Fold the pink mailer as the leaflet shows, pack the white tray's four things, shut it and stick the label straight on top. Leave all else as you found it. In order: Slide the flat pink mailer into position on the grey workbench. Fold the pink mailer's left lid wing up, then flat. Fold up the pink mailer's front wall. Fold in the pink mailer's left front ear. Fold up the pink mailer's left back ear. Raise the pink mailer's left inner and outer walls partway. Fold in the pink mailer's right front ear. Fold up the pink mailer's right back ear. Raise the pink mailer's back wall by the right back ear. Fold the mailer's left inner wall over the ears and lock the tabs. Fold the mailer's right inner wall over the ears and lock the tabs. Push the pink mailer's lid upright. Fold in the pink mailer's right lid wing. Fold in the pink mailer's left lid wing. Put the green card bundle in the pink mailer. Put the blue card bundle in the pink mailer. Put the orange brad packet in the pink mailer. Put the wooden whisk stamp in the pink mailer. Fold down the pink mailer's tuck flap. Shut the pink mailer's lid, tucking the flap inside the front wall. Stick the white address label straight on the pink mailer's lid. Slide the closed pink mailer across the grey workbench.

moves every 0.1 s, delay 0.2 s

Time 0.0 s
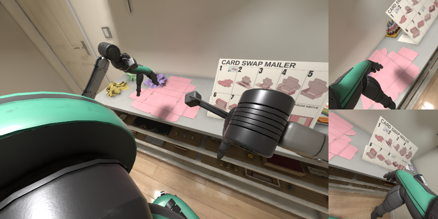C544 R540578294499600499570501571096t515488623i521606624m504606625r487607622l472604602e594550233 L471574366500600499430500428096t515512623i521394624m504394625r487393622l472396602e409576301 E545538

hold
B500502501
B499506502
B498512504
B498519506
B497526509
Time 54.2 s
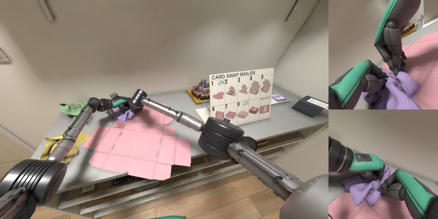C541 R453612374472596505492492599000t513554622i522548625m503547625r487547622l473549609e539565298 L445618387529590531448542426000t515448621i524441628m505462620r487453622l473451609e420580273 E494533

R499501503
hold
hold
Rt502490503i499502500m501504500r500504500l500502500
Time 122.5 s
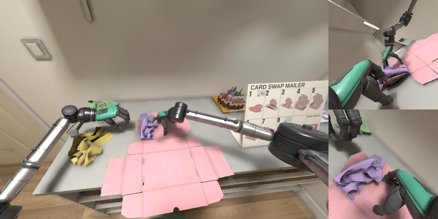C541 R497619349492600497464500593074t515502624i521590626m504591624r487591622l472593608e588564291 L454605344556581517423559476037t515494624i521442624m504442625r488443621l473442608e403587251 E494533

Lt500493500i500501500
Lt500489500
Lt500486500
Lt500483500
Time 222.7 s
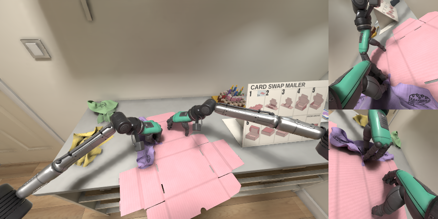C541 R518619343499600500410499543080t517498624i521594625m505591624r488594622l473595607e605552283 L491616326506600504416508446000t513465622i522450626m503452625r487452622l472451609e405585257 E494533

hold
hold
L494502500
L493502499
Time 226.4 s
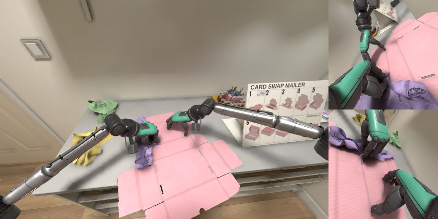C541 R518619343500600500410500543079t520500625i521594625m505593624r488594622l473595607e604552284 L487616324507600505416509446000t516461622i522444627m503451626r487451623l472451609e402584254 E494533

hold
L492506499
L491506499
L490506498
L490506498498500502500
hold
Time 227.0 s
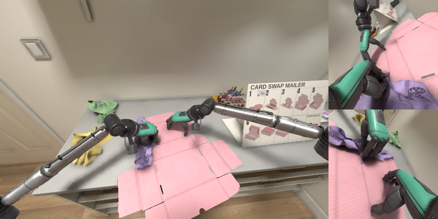C541 R518619343500600500410500543079t521500625i521594625m505594624r488594622l473595607e604552284 L487616324507600505416509446000t516460622i522444627m503451626r487451623l472451609e401584254 E494533

hold
hold
L498505501
L504504503
L509503503
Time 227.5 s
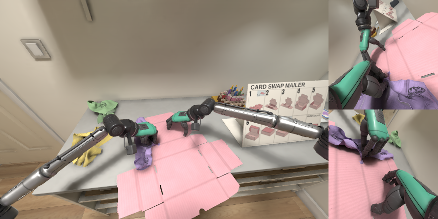C541 R518619343500600500410500543078t521501625i521594625m505595624r488594622l473595607e604552284 L487616324507600505416509446000t516460622i522444627m503451626r487451623l472451609e401584254 E494533

L511502504
L509502503
hold
hold
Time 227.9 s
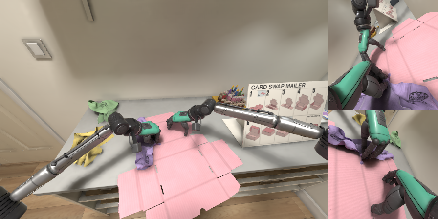C541 R518619344500600500410500543078t521500625i521593625m505593624r488594622l473595607e605552284 L491616325506600504416507446000t516461622i522447626m502450627r487452622l472451609e405585257 E494533

hold
Lt503472486i496525488m503512493r500498500l500498500
Lt501489496i498507496m501496498r500492500l498489502
Lt499515502i499483500m501478499r498473502l498477502
Lt499527503i499476500m501472500r500471500l501471499
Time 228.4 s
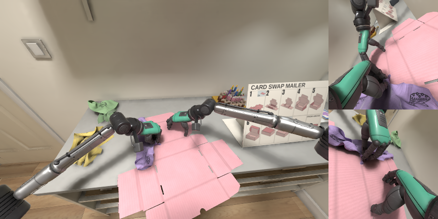C541 R518619343500600500410500543078t521500625i521593625m505594624r488594622l473595607e605552284 L491616325506600504416507446000t516461622i522447626m501449627r487450622l471447610e405585257 E494533

Lt500529502i500478499m502481499r501482499l502479498
Lt500523500i500485499m502488499r501490498
Lt501515499i500494499m501495499l501496499
Lt501510499m500497500
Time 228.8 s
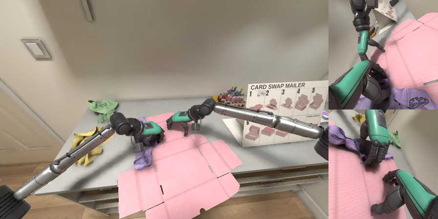C541 R518619344500600500410500543078t521501625i521593625m505594624r488594622l473595607e605552284 L491616325506600504416507446050t515487624i521422625m504423625r487422622l472419609e405585257 E494533

Lt501505500
Lt501500500
Lt500497501
Lt500496501
Lt500495501
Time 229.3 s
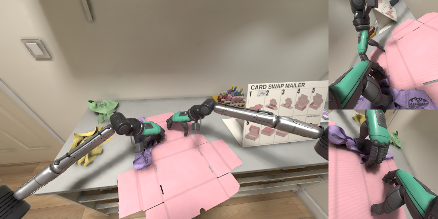C541 R518619344500600500410500543078t521501625i521593625m505594624r488594622l473595607e605552284 L491617325506600504416507446061t515495623i521420625m504420625r487419621l473417609e405585257 E494533

Lt500494500
Lt500494500
Lt500493500
Lt500494500
Lt500494500
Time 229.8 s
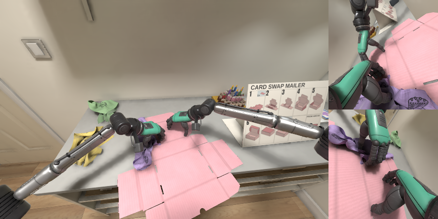C541 R518619344500600500410500543078t521501625i521593625m505594624r488594622l473595607e605552284 L491616325506600504416507446054t515489624i521420625m504420625r487419621l473417609e405585257 E494533

hold
hold
L502492503t500496500
L502481503
L501475503t500499500
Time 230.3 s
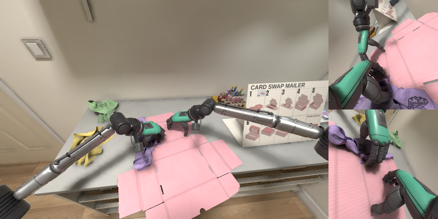C541 R518619344500600500410500543078t521500625i521593625m505594624r488594622l473595607e605552284 L491616325506600504416507446052t515487624i521420625m504420625r487419621l473417609e405585258 E494533

L499475501500499500500t500502500
L493477496500496499500t500503500
L486479490501492498500
L478484484502488498500
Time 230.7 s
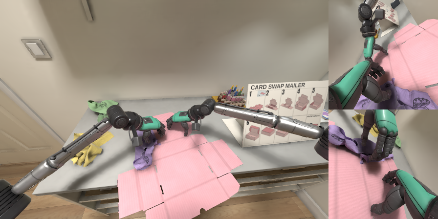C541 R518619344500600500410500543078t521500625i521593625m505594624r488594622l473595607e605552284 L491606324506600504417507445050t515485624i521420625m504420625r487419621l473417609e404582259 E494533

L473488480502485498500
L474492480501485497500
L479494484501488498500
L489497493501493499500
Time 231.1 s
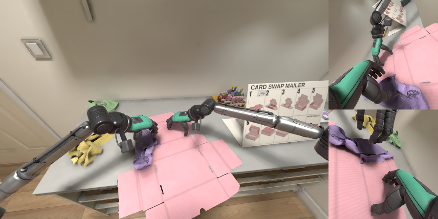C541 R518619344500600500410500543078t521500625i521593625m505594624r488594622l473595607e605552284 L481599316508599509428512431052t515486624i521420625m504420625r487419621l473417609e393580247 E494533

hold
L501501503
hold
hold
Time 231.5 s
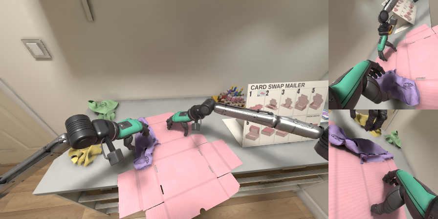C541 R518619344500600500410500543078t521500625i521593625m505594624r488594622l473595607e605552284 L477597313510599511435515425052t515486624i521420625m504420625r487419621l473417609e390578243 E494533

hold
hold
L502501502
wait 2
L501501503
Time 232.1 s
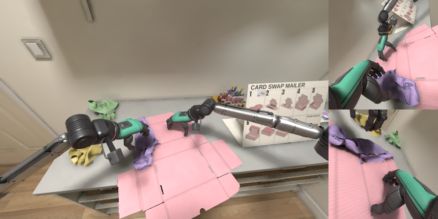C541 R518619344500600500410500543078t521500625i521593625m505594624r488594622l473595607e605552284 L477597313509599511435514426052t515486624i521420625m504420625r487419621l473417609e391578243 E494533

hold
R507518501
R508518503499502500500
R509518505499504500500
R511517508499506500500
R512517511500507500500
R514517513500508500500
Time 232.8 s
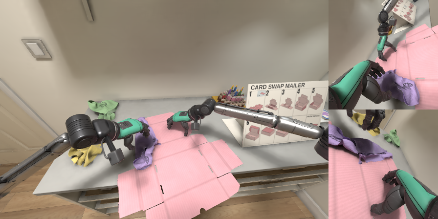C541 R519619345500600499412500547078t522500625i521593625m505594624r488594622l473595607e605552284 L477597313509599511435515426052t515486624i521420625m504420625r487419621l473417609e391578244 E494533

R514517514500508500500
R514517514500509500500
R513517514500509499500
R513517514499509499500 L501501503499500500500
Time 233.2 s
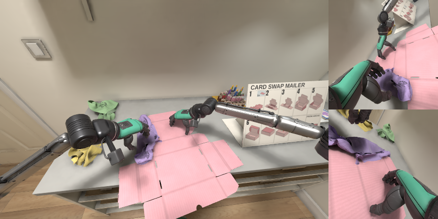C541 R522619349499600500418500557080t523497624i521593625m505592624r488594622l473595607e605552284 L477597313509599511435514426052t515486624i521420625m504420625r487419621l473417609e391578244 E494533

R513517514499509500500e499501501
R513517514499510499500
R513517514499509499500
R512516512499508499500t493508501
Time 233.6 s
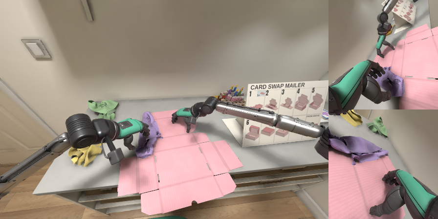C541 R524619354499600500426499567083t522495624i522593625m505591624r488594622l473595607e605551285 L477597313509599511435514425052t515486624i521420625m504420625r487419621l473417609e391578244 E494533

R511516510499507499500t494510501i499499500
R510516508499505498500t494511501i499498501m498501501
R509516506499503498500t494512501
R508516504499502499500t495510501
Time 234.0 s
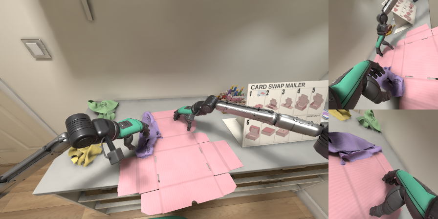C541 R526619357499600500433499574083t521495624i521593625m505591624r488594622l473595607e604551285 L477597313509599511435514425052t515486624i521420625m504420625r487419621l473417609e391578244 E494533

Rt496508501i498499500
Rt495507501i499499500
hold
R506514502i499500500 L501502503499498500500t500504500i500496500m500497500r500497500l500498500
R506503502t495507501 L502503503498491501500t500509500i500491500m500491500r500491500l500492500
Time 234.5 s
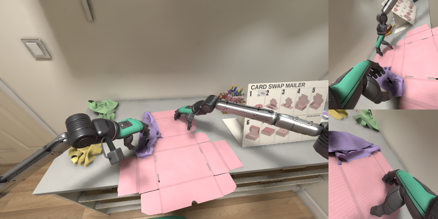C541 R527619358499600500433499575081t520496624i522593626m505592624r488594622l473595607e604551285 L477597313509599511435514425052t515486624i521420625m504420625r487419621l473417609e391578244 E494533

R506490501t495506501 L503505503498484501500t500510500i500490500m500490500r500490500l500491499
R504477498t498504500i499499500 L503504502497481501500
R502466490t499499500m500501501 L502503500497480501500
R503463476 L502503499497480501500
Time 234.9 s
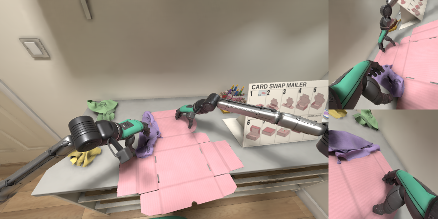C542 R528615356500600499434501575076t515502625i521593626m504593625r488594622l473595607e605549282 L477598312507599509450511414071t515496624i521410625m504410625r487409622l473409609e394582243 E494533

R504464464500499499500 L502504499498480501500
R505466460e521483477 L503505500497480501500
R505470461e519484477 L503505501497480501500
R504476469 L503505501497480502500
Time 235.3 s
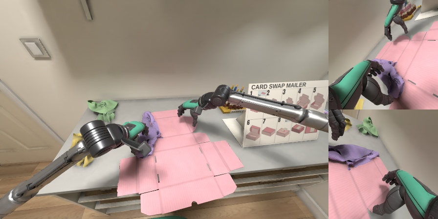C541 R530600345500600500433500574078t515500625i521593626m504594626r488594622l473595607e613544275 L478600312504600506477507403073t515497624i521409625m504409625r487409621l473410609e401587248 E494533

R503483478499499500500 L502507500497480502500
R501491488 L502508500497480501500
L502512500497482501500
L502520500498486501500
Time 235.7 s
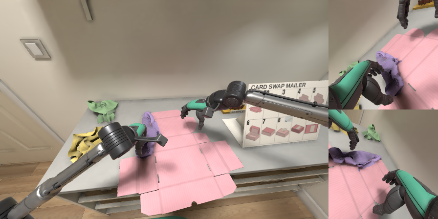C541 R531592335500600500433500574078t515500625i521593626m504594626r488594622l473595607e618540269 L479603313501600502505502400073t515497624i521409625m504409625r487409621l473410609e410591252 E494533

L501527501498490501500e505505496
L500526500
L499521500
L500519499
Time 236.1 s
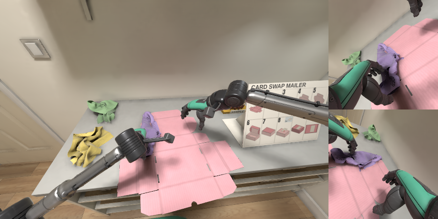C541 R531592335500600499433501574078t515500625i521593626m504594626r488594622l473595607e618540269 L479612313500600499521499402073t515497624i521409625m504409625r487409621l473410609e413594251 E494533

L500516500
L500509500
hold
hold
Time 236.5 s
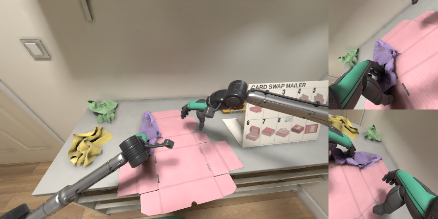C541 R531592335500600499433501574078t515500625i521593626m504594626r488594622l473595607e618540269 L479618313500600500520500402073t515497624i521409625m504409625r487409621l473410609e413595248 E494533

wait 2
R500500499
R500499498
Li501500501
hold
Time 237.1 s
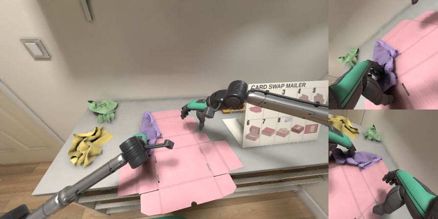C541 R531592335500600499433501574078t515500625i521593626m504594626r488594622l473595607e618540269 L479618313500600500520500402073t515497624i521409625m504409625r487409621l473410609e412595248 E494533

L500502500
hold
Lt500495500i500502500m500505500r500505500l499504500
L500503500499500500500l499504500
Lt500495500i500502499m500505500r500505500
L500503499t500495500i500503500m500505500r500505500
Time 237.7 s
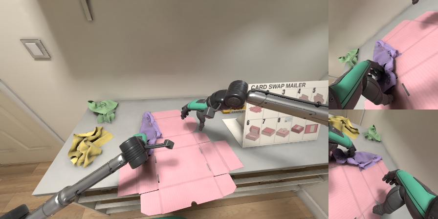C541 R531592335500600499433501574078t515500625i521593626m504594626r488594622l473595607e618540269 L479618313500600501521501402067t515494624i521410626m504413625r487412621l473415610e412595248 E494533

Lt500495500i500505500m500505500r500505500l499497498
Lt500495500i500506500m500505500r500505500l499497498
L500503499t500495500m500505500r500505500l499492498
L500501500t500495500i500506500m500505500r500505500
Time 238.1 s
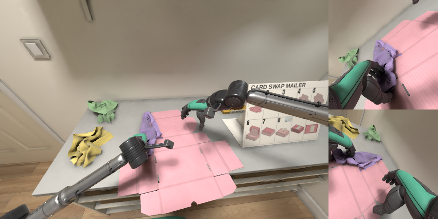C541 R531592335500600499433501574078t515500625i521593626m504594626r488594622l473595607e618540269 L479618313500600501521500402061t515490624i521412625m504418625r487418621l473417611e412595248 E494533

L499493504501500501500t500495500i500506500m500505500r500505500
L499483508503500501500t500496500i500506500m500505500r500505500
L499476511504500501500t500496500i500505500m500505500r500505500
L499474514504500501500t500496500i500505500m500505500r500505500
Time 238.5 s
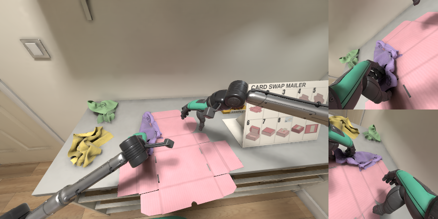C541 R531592334500600499433501574078t515500625i521593626m504594626r488594622l473595607e618540269 L479615315499600502521502402049t515485624i521419625m504424625r487425622l472409609e413594249 E494533

L498475519505500501500t500496500i500505500m500505500r500505500
L496476525506500501500t500496500i500505500m500505500r500505500
L495477531507500501500t500496500i500504500m500505500r500505500e500489518
L494477536508500501500t500496500i500504500m500505500r500505500
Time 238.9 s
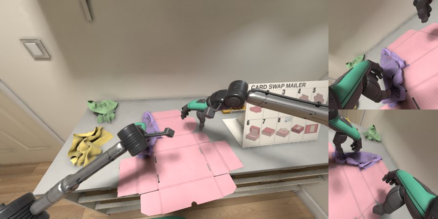C541 R531592334500600499433501574078t515500625i521593626m504594626r488594622l473595607e618540269 L478605323498600509521510403038t515481624i521425625m504430625r487431622l472409609e415592255 E494533

L494482538508500501500t500496500i500504500m500505500r500505500
L494489539508500502500t500496500i500504500m500505500r500505500
L494499538508500502500t500496500i500504500m500505500r500505500
L494507536507500501500t500496500i500504500m500505500r500505500
